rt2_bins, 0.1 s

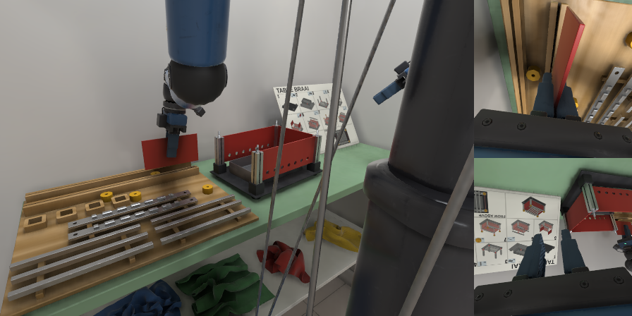R 433 -360 251, 47 53 -70, -75 66 0, 26. L 486 296 100, -5 17 -98, -95 -30 0, 7. Base. Camera -284 260 362, 91 -20 -35, -22 -98 0

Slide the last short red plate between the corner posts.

0 128 128 128 128 128 128 183 126 121 132 128 128 114 254 128 128 128
